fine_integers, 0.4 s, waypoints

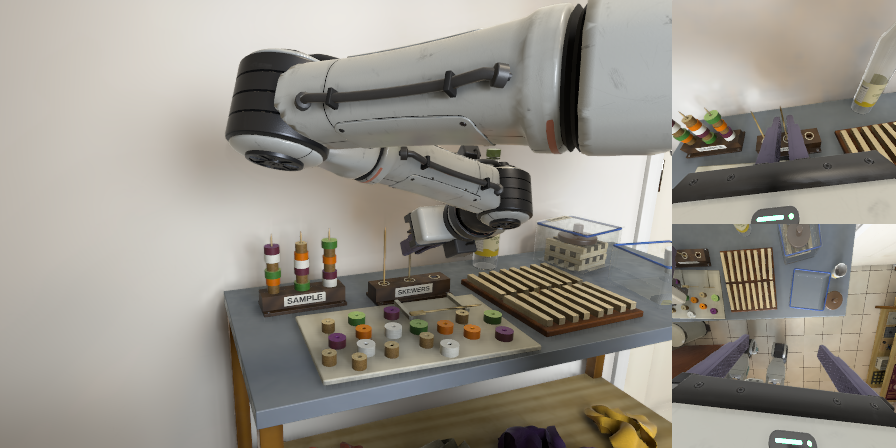R 422 -127 299, 0 0 -100, 0 -100 0, 128. L 594 246 93, 85 16 -50, 18 -98 0, 12. Base. Camera -153 477 343, 96 -13 -26, -14 -99 -1
42208,-12705,29855,-31415,-1,-4,12800,59441,24584,9289,-26326,-2425,-15193,1163,0,0,0

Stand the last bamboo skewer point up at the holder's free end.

42203,-12705,29853,-31416,-3,-4,12800,59443,24586,9295,-26338,-2425,-15180,1628,2,3,1
